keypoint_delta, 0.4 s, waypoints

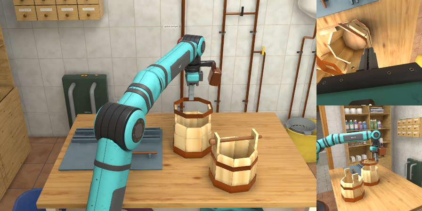R 129 623 1285, 0 100 -2, 0 2 100, 2. Camera 829, -1 46 89, 100 2 0

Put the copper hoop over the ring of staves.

R500550500500500505500500496
